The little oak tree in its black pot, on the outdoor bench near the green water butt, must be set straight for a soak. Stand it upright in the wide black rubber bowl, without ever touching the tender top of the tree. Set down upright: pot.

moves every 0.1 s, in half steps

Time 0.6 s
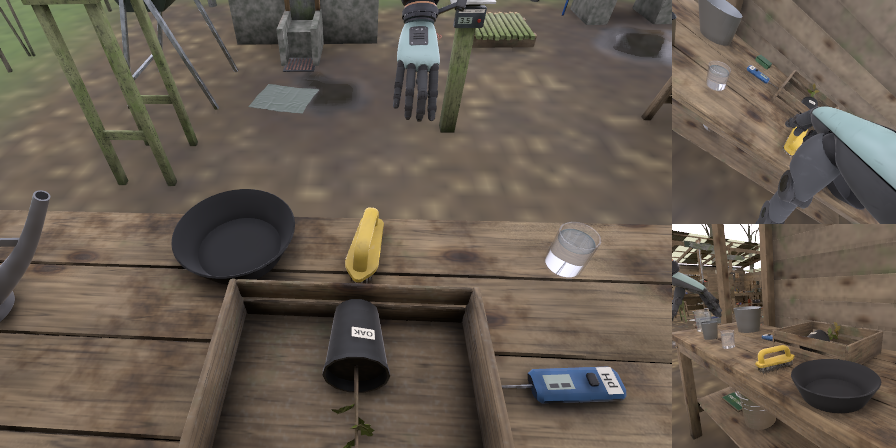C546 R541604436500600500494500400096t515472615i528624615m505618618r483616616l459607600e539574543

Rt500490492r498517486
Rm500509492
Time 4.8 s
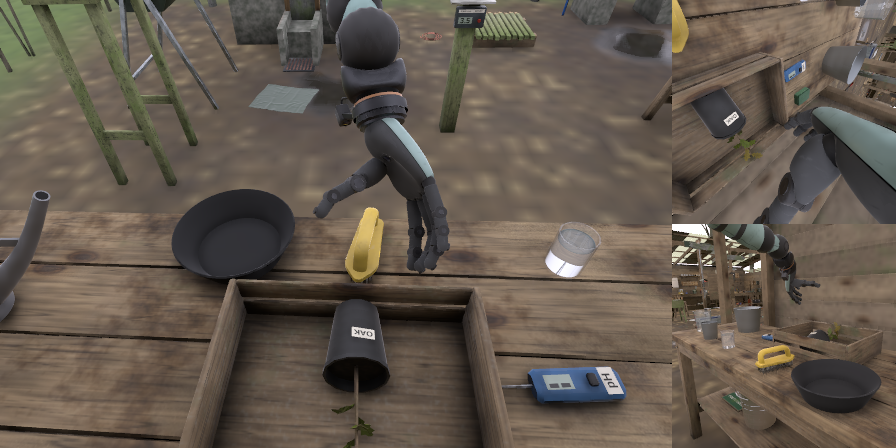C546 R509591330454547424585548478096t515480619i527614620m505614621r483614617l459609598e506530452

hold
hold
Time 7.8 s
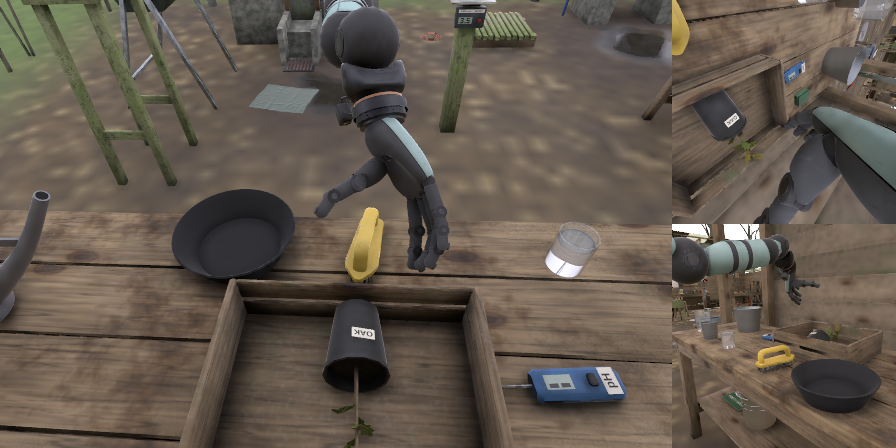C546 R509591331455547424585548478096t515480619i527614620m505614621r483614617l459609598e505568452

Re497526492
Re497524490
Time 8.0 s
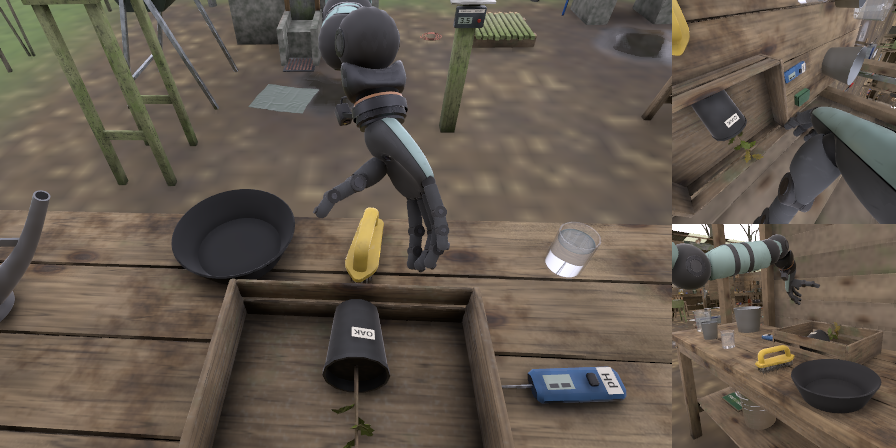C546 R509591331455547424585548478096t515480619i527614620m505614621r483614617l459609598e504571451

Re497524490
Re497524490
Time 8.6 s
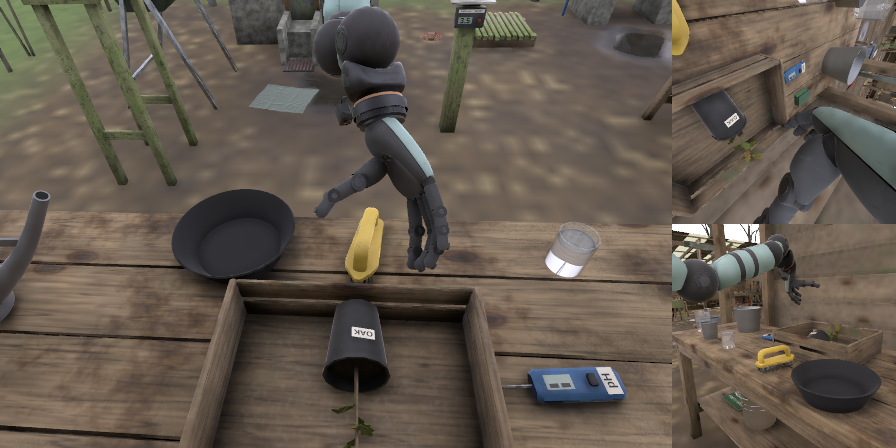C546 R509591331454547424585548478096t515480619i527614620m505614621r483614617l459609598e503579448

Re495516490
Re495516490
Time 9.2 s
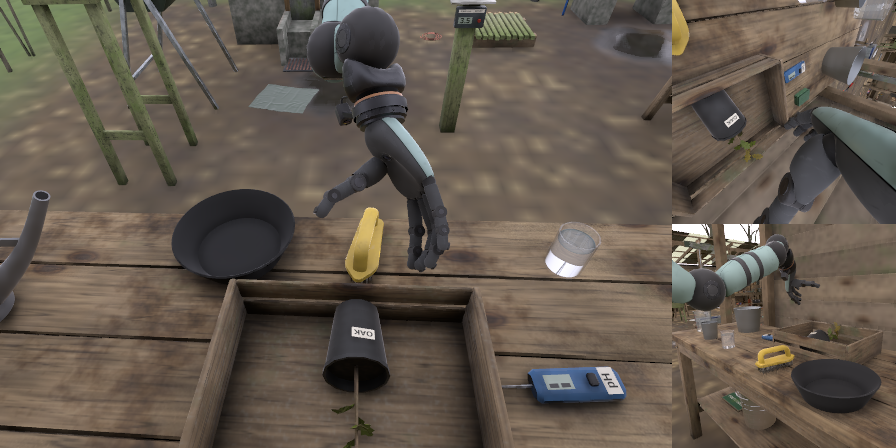C546 R509591331454547424585548478096t515480619i527614620m505614621r483614617l459609598e502584445

Re495510490
Re495508490
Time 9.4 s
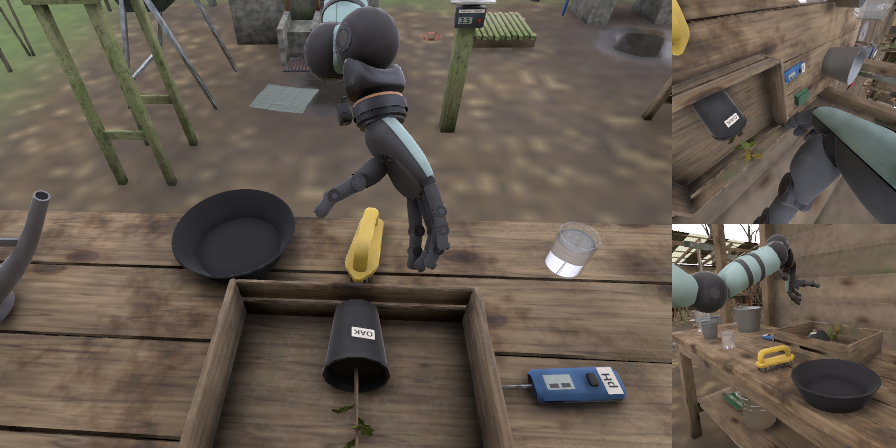C546 R509591331454547424585548478096t515480619i527614620m505614621r483614617l459609598e501585443

Re495508490
Re495508490
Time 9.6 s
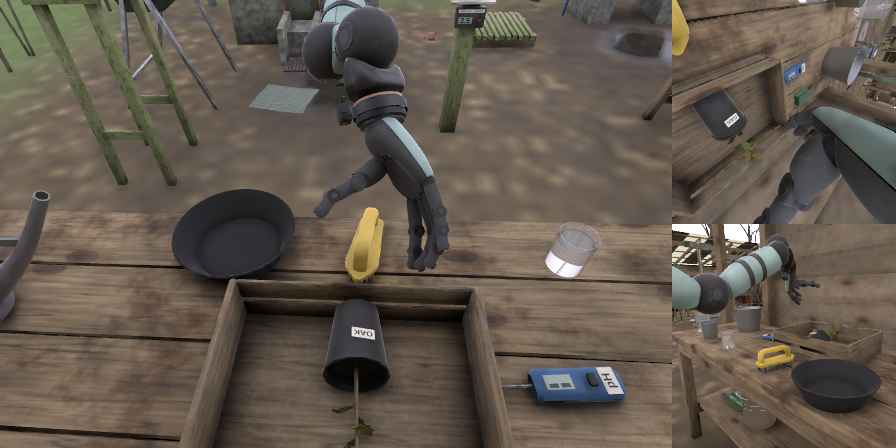C546 R509591331454547424585548478096t515480619i527614620m505614621r483614617l459609598e501586442

Re497506490
Re497506492
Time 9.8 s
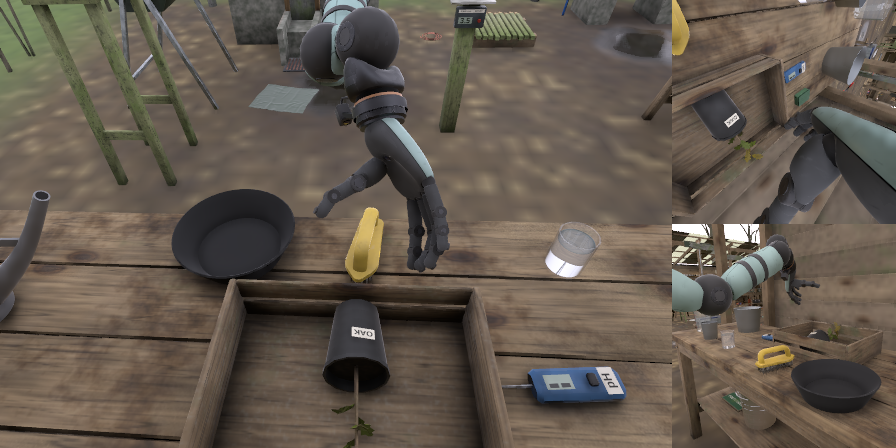C546 R509591331454547424585548478096t515480619i527614620m505614621r483614617l459609598e500587441

Re496504494
Re496504496
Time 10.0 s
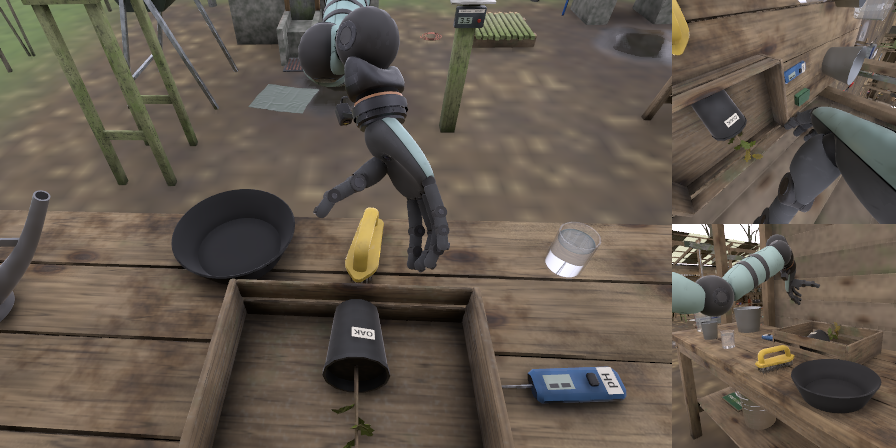C546 R509591331454547424585548478096t515480619i527614620m505614621r483614617l459609598e500587440

R500502498e498504496
Re498502496
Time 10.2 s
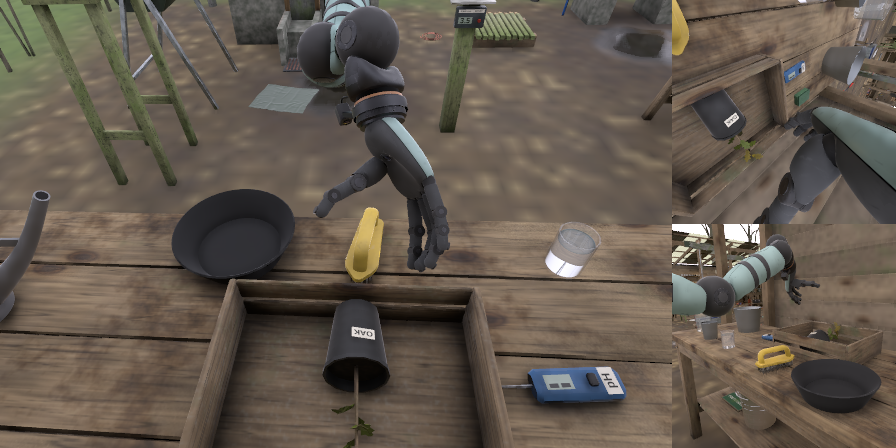C546 R509591331454547424585548478096t515480619i527614620m505614621r483614617l459609598e500587440

Re498502498
Re498502498
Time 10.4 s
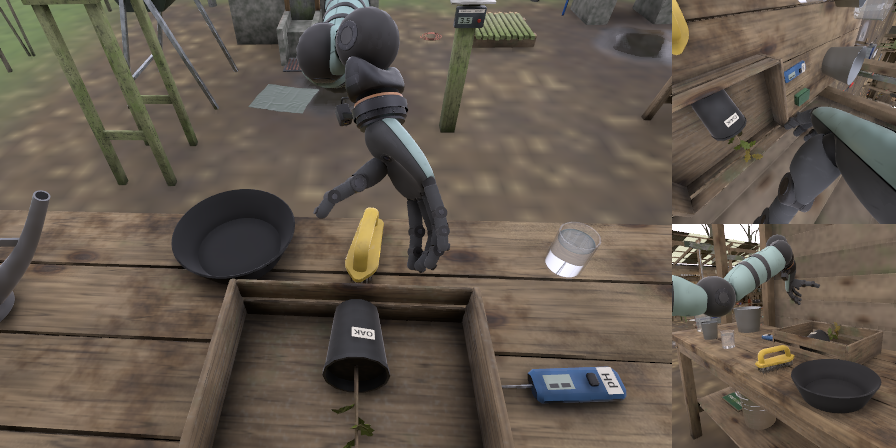C546 R509591331454547424585548478096t515480619i527614620m505614621r483614617l459609598e500588440

Re498504498
hold
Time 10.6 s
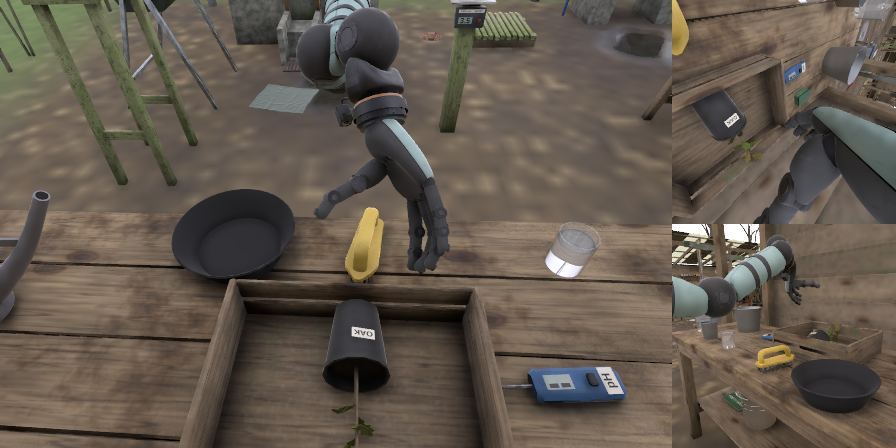C546 R509591331454547424585548478096t515480619i527614620m505614621r483614617l459609598e499588439

Re498502500
hold
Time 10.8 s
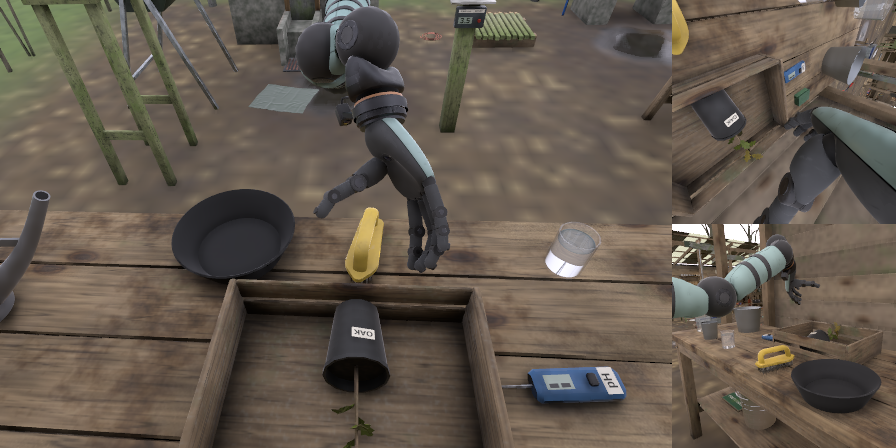C546 R509591331454547424585548478096t515480619i527614620m505614621r483614617l459609598e499588439

Re498502500
R500500500
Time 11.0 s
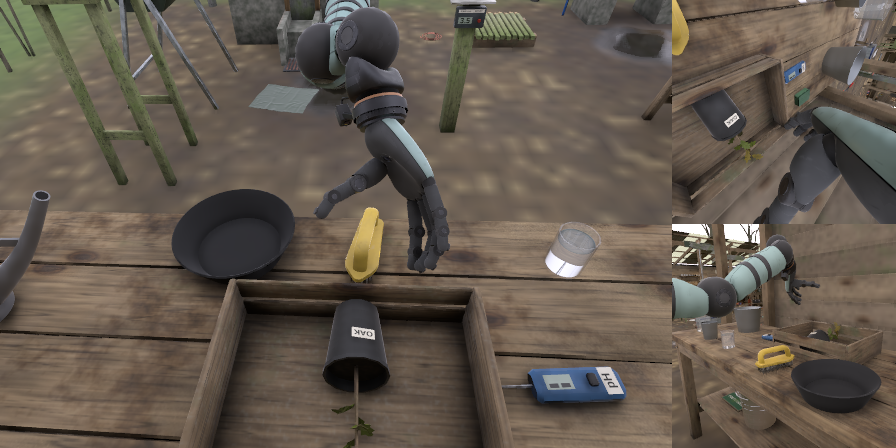C546 R509591331455547424585548478096t515480619i527614620m505614621r483614617l459609598e499588439

hold
Re500502500
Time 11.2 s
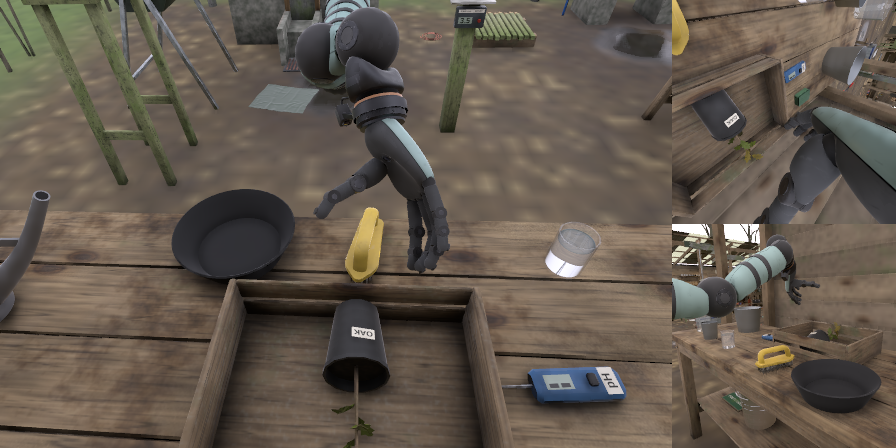C546 R509591331455547424585548478096t515480619i527614620m505614621r483614617l459609598e499588439

hold
hold
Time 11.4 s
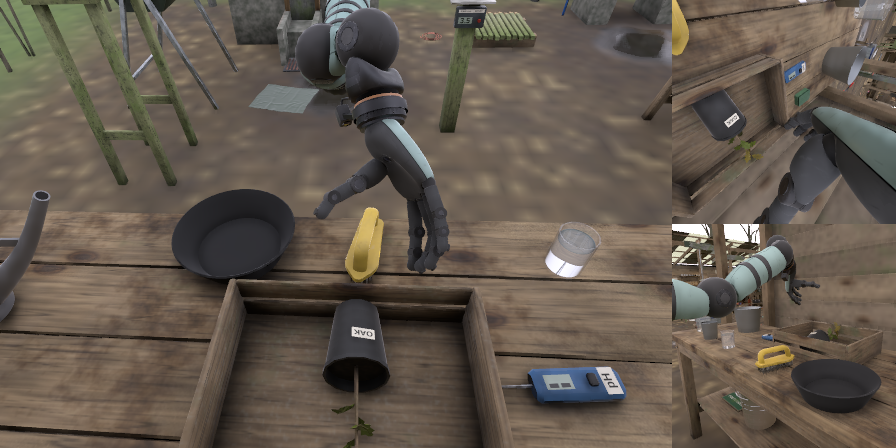C546 R509591331454547424585548478096t515480619i527614620m505614621r483614617l459609598e499588439

hold
hold
hold
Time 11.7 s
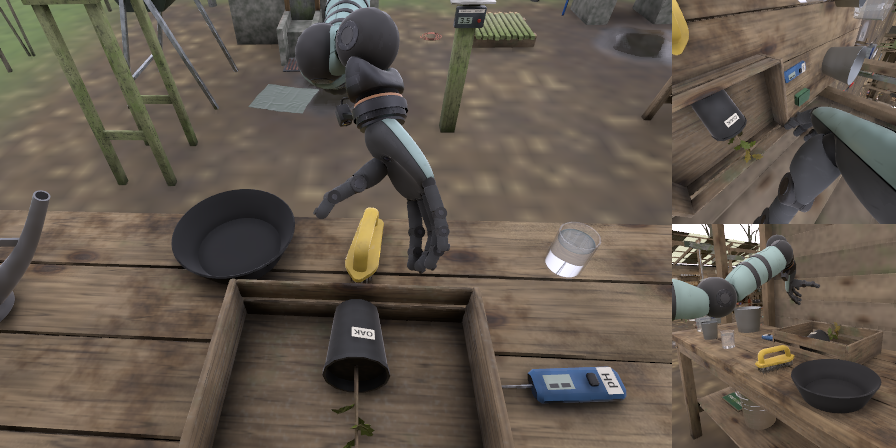C546 R509591331454547424585548478096t515480619i527614620m505614621r483614617l459609598e499588439

R500512500e500512500
R500528500e500528500
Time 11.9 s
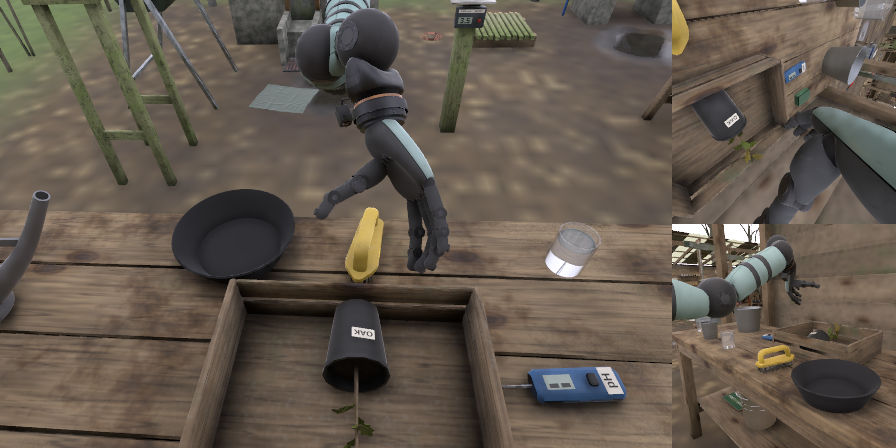C546 R509592331455547424585548478096t515480619i527614620m505614621r483614617l459609598e499589439

R500544502e500542500
R500550502e500552502
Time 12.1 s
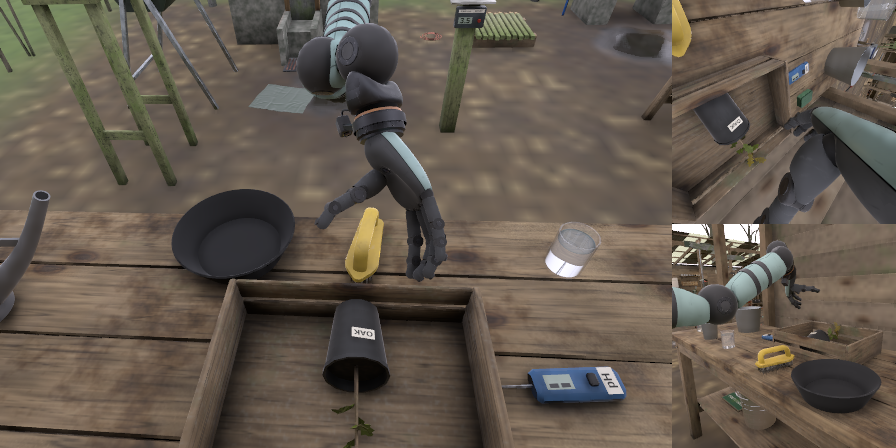C546 R509597331455547424585548478096t515480619i527614620m505614621r483614617l459609598e499594439

R500542500e500544500
R500540500e500540500
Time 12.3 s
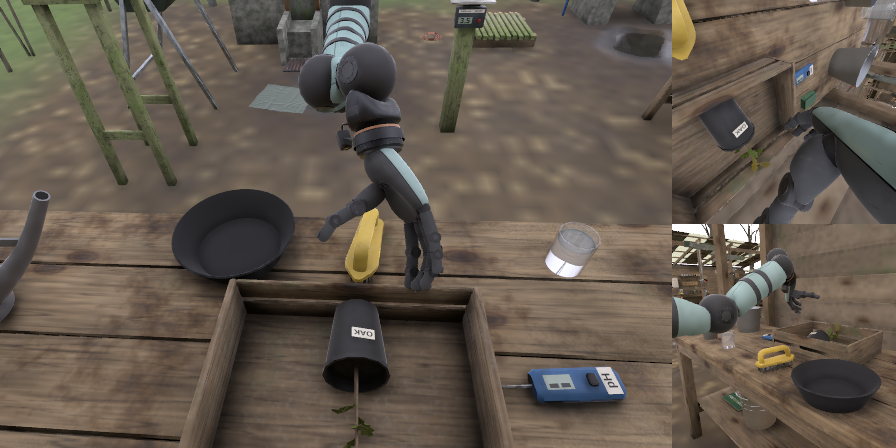C546 R509602331454547424585548478096t515480619i527614620m505614621r483614617l459609598e499599439

R500536498e500538500
R500540500e500540500
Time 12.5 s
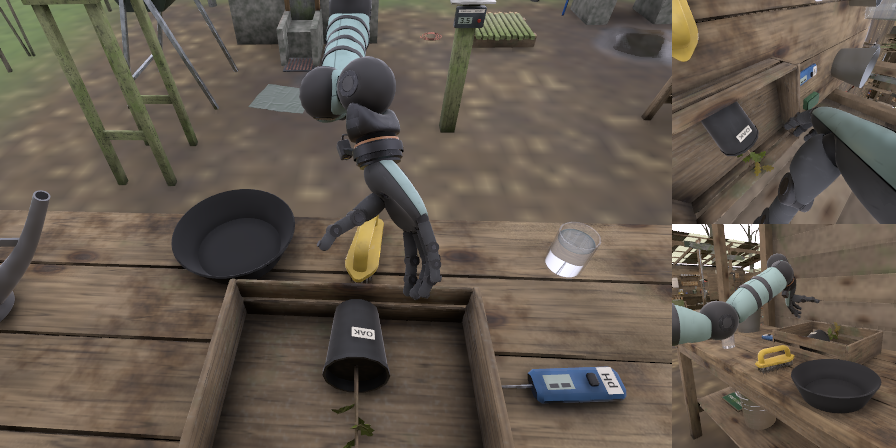C546 R509607331454547424585548478096t515480619i527614620m505614621r483614617l459609598e499603439

R500538500e500540500
R500532500e500532498
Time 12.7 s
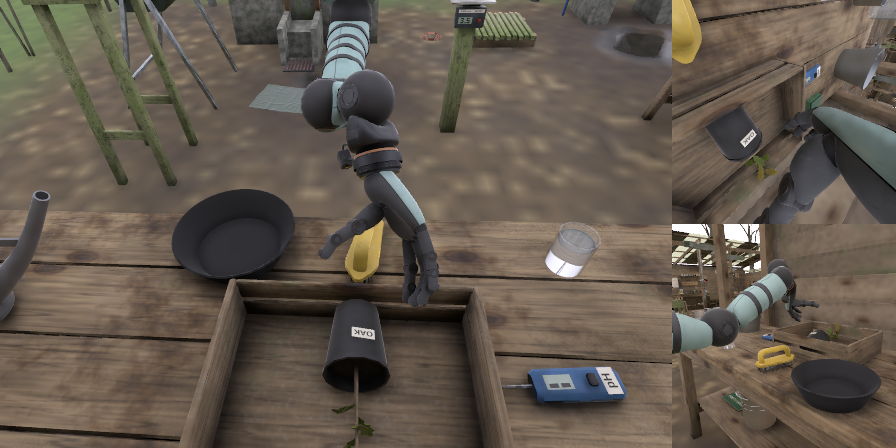C546 R509611331455547424585548478096t515480619i527614620m505614621r483614617l459609598e499608439

R500516500
hold
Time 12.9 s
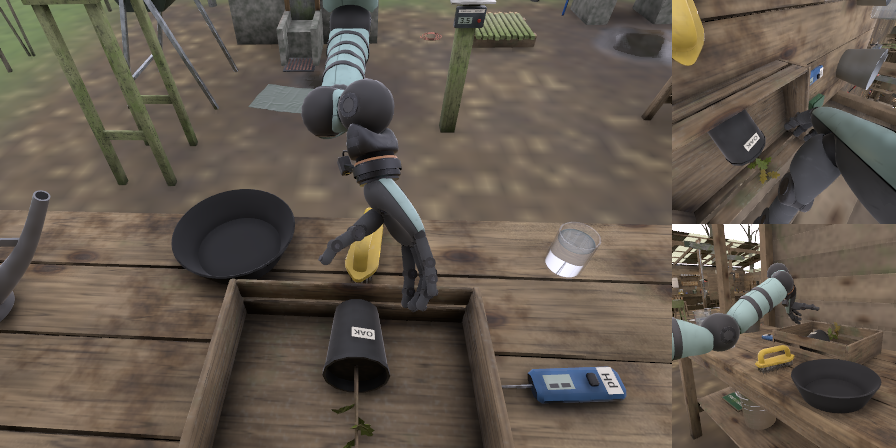C546 R509613331455547424585548478096t515480619i527614620m505614621r483614617l459609598e499610439

hold
hold
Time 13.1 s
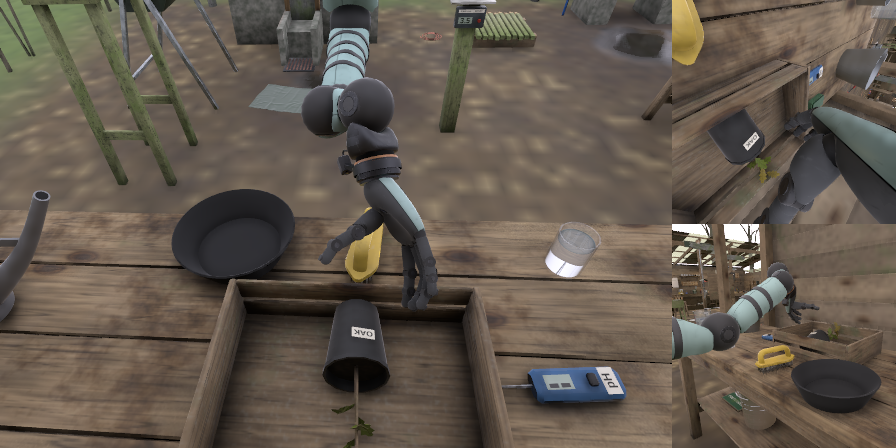C546 R509613331455547424585548478096t515480619i527614620m505614621r483614617l459609598e499610439

hold
R505518490500498500500
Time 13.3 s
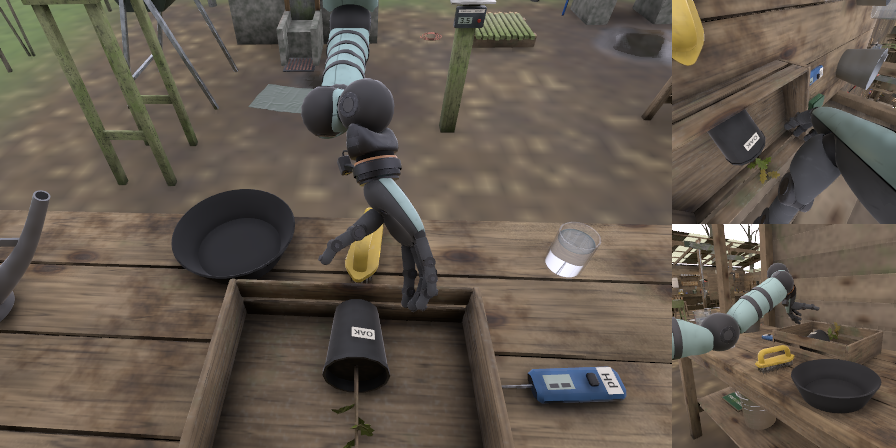C546 R509613331455547424585548478096t515480619i527614620m505614621r483614617l459609598e499610439

R507538480
R512556471502496502500
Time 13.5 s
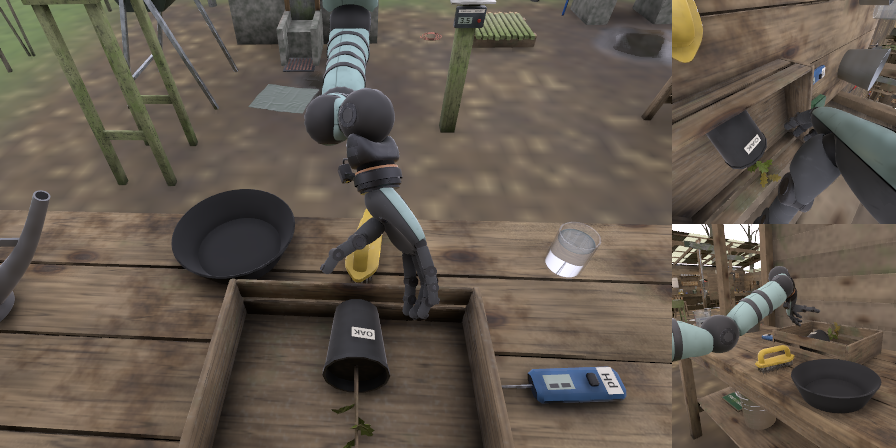C546 R510617329455547424585548479096t515480619i527614620m505614621r483614617l459609598e500612439

R514564465504494502500
R506568464502496502500
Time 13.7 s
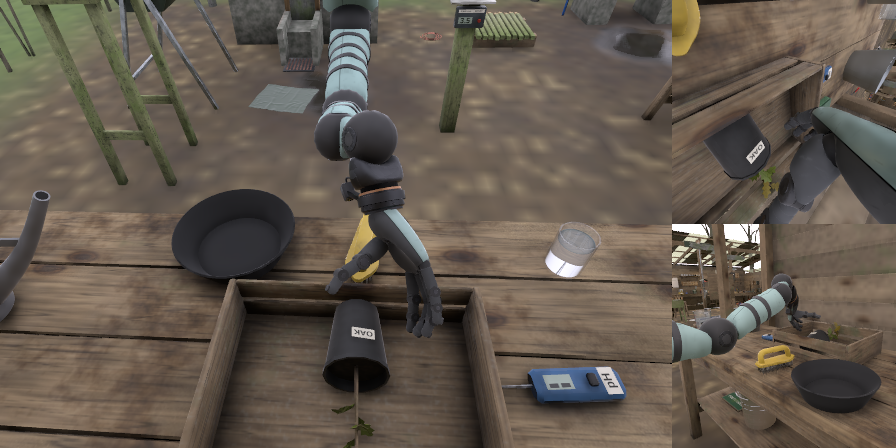C546 R511624325457548424586549482096t515480619i527614620m505614621r483614617l459609598e502613439

R496564468500498502500
R488558473500498502500
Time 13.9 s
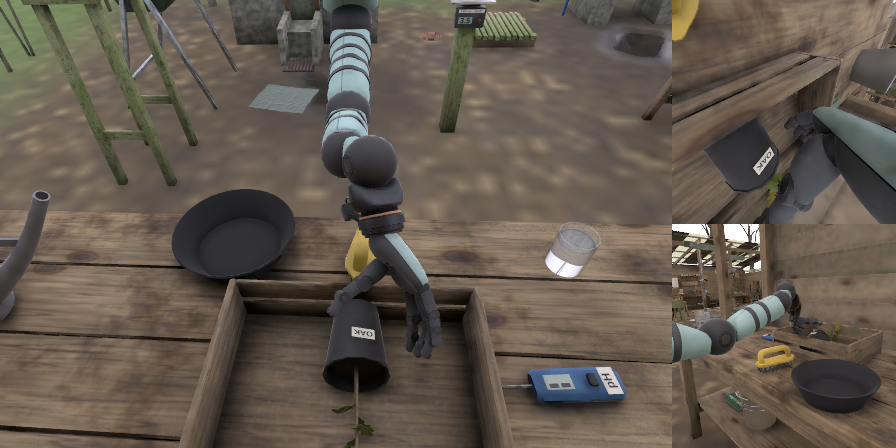C546 R511631321457548424585549483096t515480619i527614620m505614621r483614617l459609598e504613439

R481544477500498502500
R479534483
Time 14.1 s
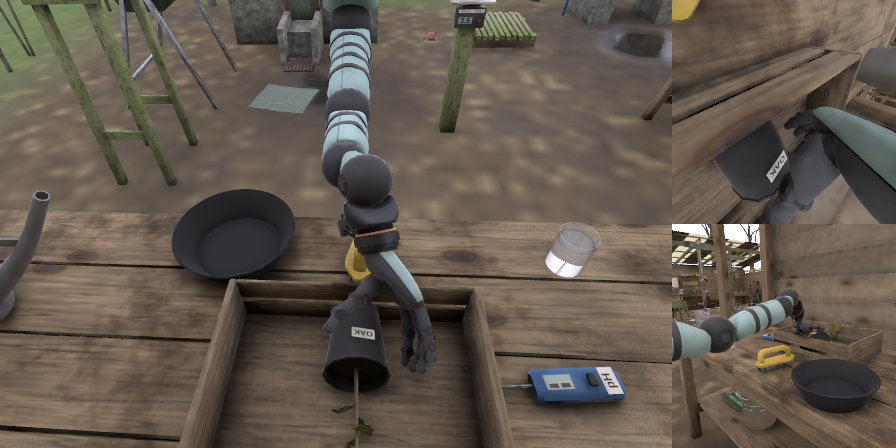C546 R509636318457548424585550483096t515480619i527614620m505614621r483614617l459609598e503611439

R483524489
R490514495
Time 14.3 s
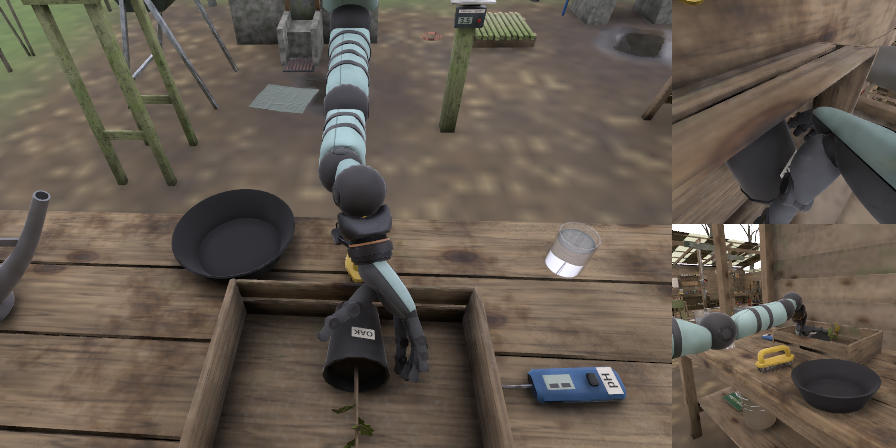C546 R507639317457548424585550483096t515480619i527614620m505614621r483614617l459609598e503609439

hold
hold
Rt500502501i500496502m500499501r500499501l500499501
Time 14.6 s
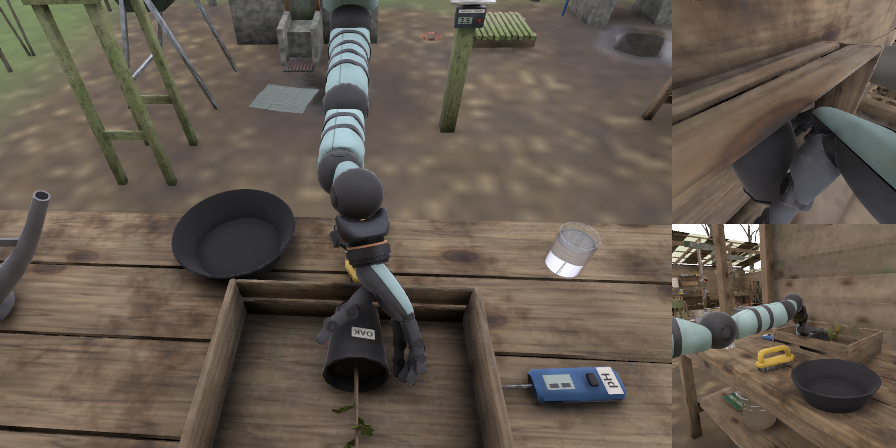C546 R506640317457548423585550483096t515480619i527614620m505614621r483614617l459609598e502609439

Rt500505503i499493504m500495503r501495503l501496503
Rt500508504i499490504m500492504r501492505l502493505
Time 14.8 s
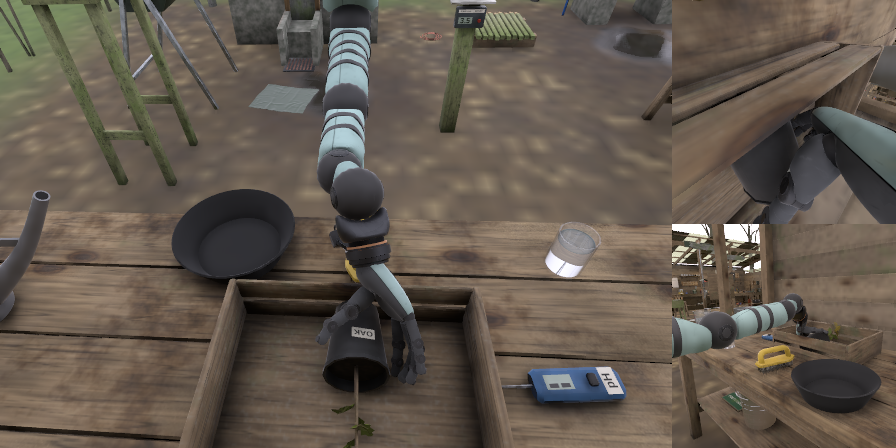C546 R506640317457548423585550483096t515482620i526610622m505612622r483613618l459608599e502609439

Rt500510504i499489503m500490503r501490503l502492506
Rt500510504i499489502m500489502r501489502l502492505
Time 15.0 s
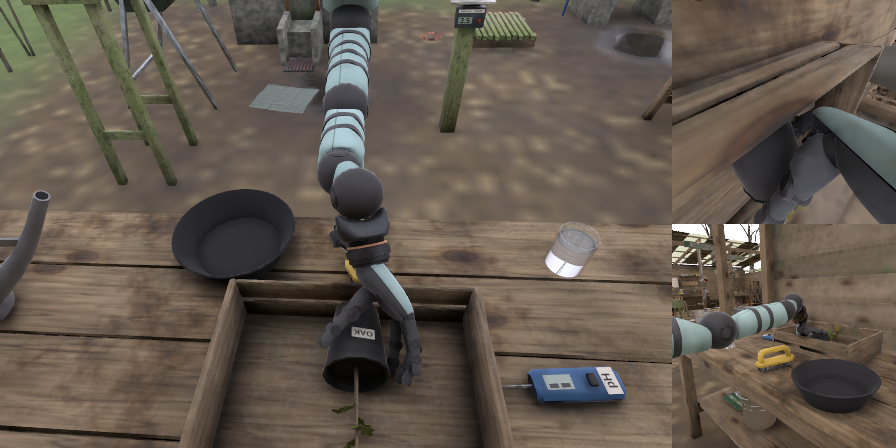C546 R506640317457548423585550483096t515487622i526602625m505606625r484606621l460603603e502609439

Rt500508502i499492501m500490501r501489500l502492504
Rt500506501i500499500m500490500r501490500l502492503
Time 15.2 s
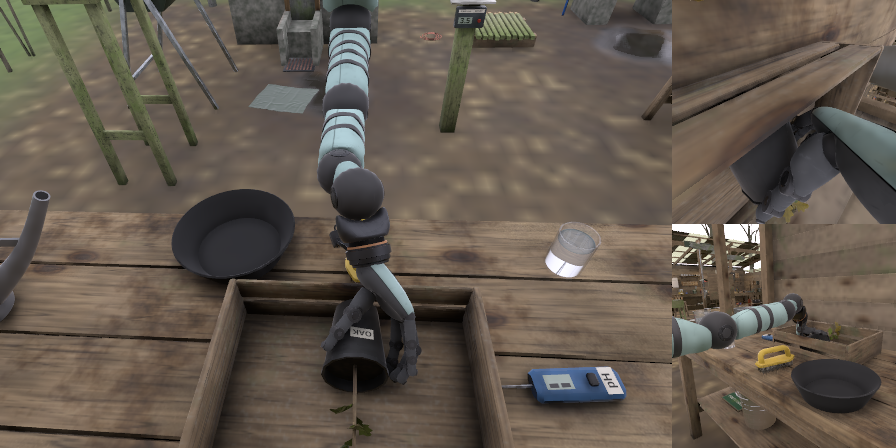C546 R507640317457548423585550483091t515493624i525598625m505599625r485599622l461597606e502609439

Rt500508500m500495500r500495500l501497501
Rt500491497m500500499r500495500l500499501
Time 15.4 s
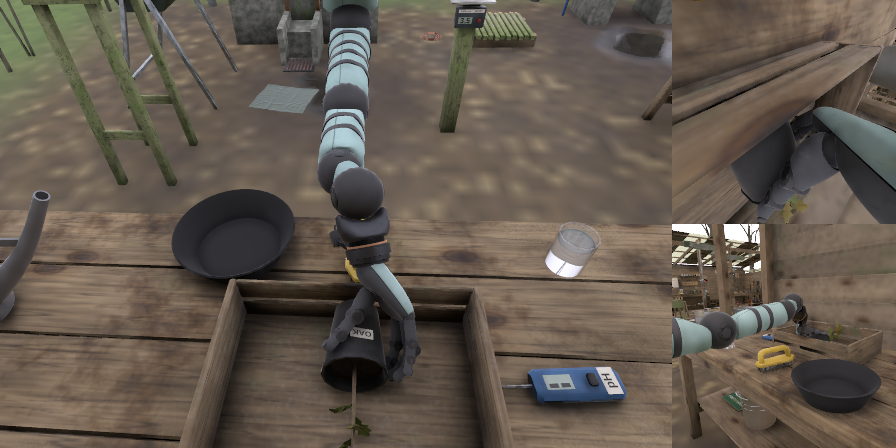C546 R507640317457548423585550483088t515495625i525599625m505596625r485594622l462593607e502609439

Rt500479491i500496501m500499500r500497500l500498501
Rt500484494i499493501m500497500
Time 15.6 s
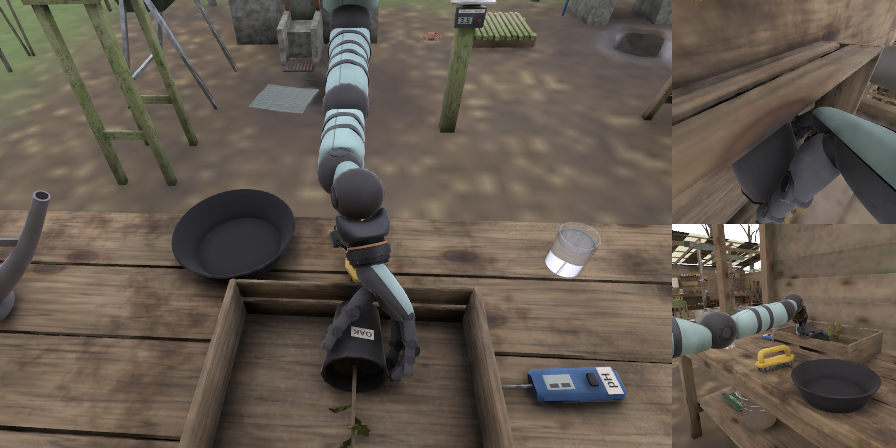C546 R507640317457548423585550483096t515485622i525598625m505596625r485591622l462593608e502609439

Rt500496498i499492501m500497500
hold
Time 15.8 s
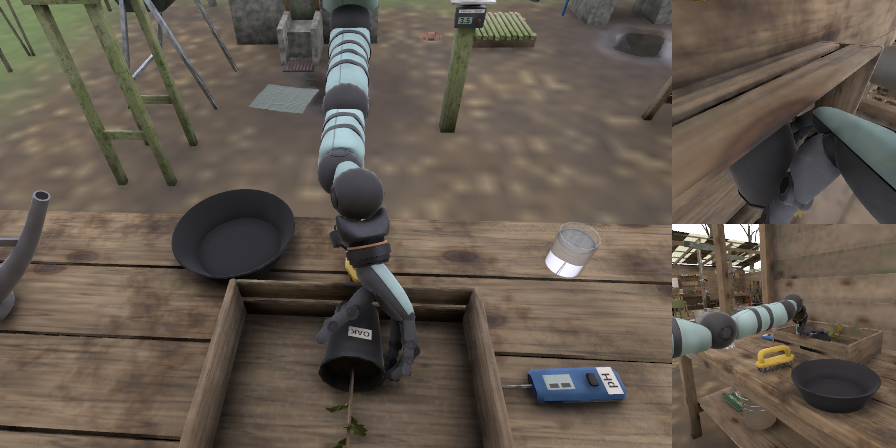C546 R507640317457548423585550483096t515479619i525594626m505594625r485591622l463591608e502609439

Rt500506502i500493500m500496500r500498500l501498501
Rt500509502i499492499m500493500r501494500l501494501
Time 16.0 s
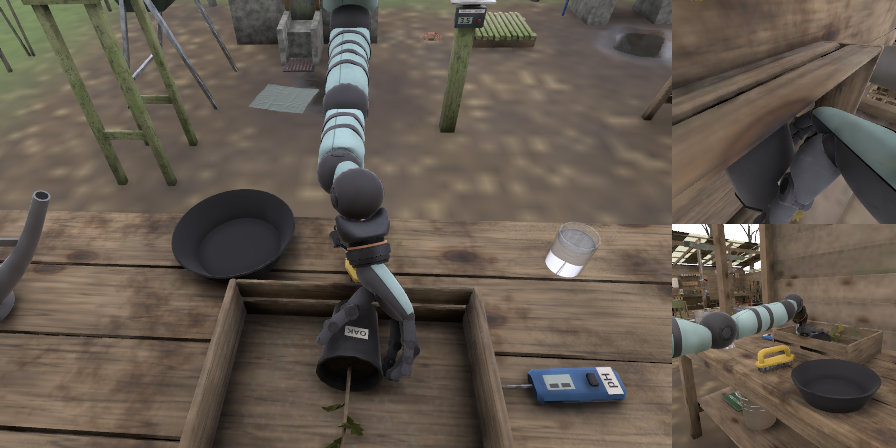C546 R507640317457548423585550483095t515482620i524591626m505593625r485591622l463591608e502609439

Rt500508502i499492500m500493500r501493500l501493501
Rt500507502i500494500m500494500r501494500l501494500
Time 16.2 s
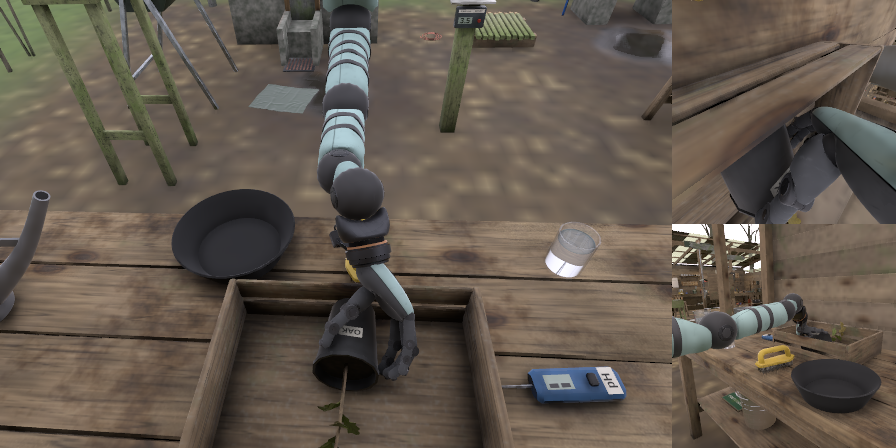C546 R507640317457548423585550483084t515488621i524586625m505587625r486586622l464585610e502609439

Rt500506502i500494500m500495500r500495500l501496500
Rr500496500
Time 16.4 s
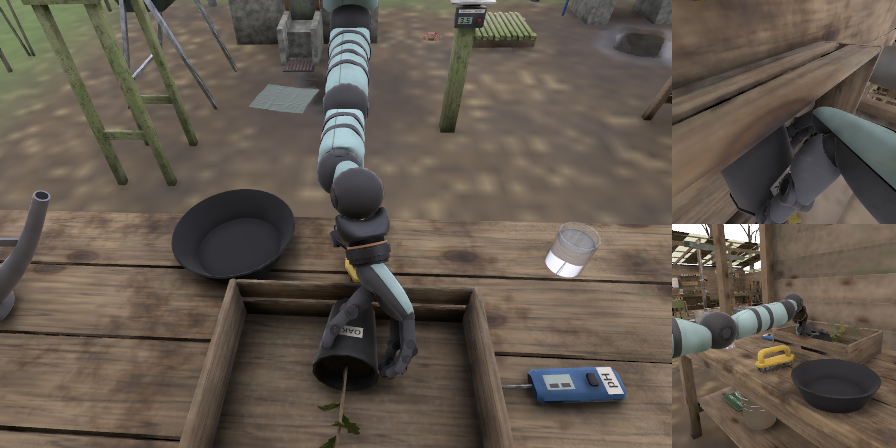C546 R506639317457548423585550483081t515489622i524586626m505584625r486583622l465582609e502609439

Rt500506502i499492500m500497500r500497500l501497500
Rt501506502m500497500r500497500
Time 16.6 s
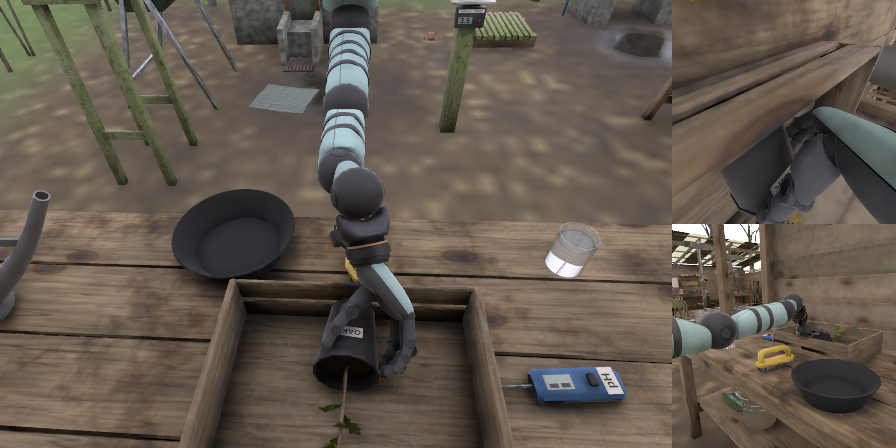C546 R507639317457548423585550483080t514490623i524586626m505582625r486580622l465580609e502609439

hold
Rt501512504i499488499m500493500r500495500l501496500
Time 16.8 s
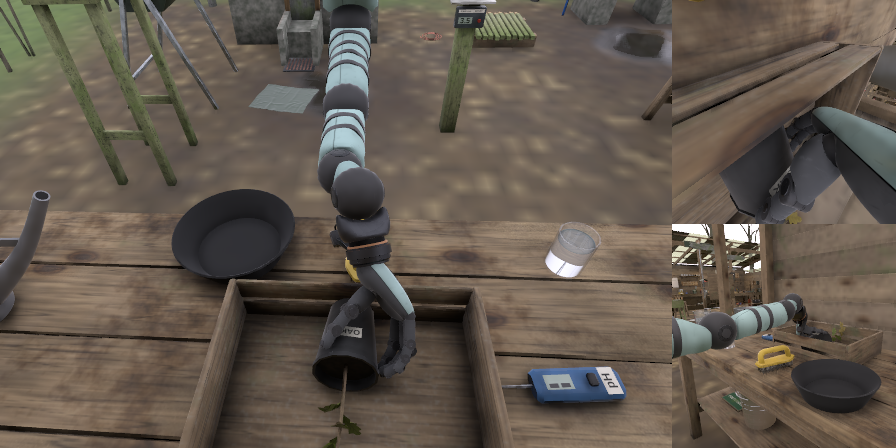C546 R507640317457548423585550483080t515488623i524584626m505581625r486579622l465579609e502609439

R498500498500500498500t501511503i499490499r501494500l501494500
R498500498500506494500t501510503m500496500
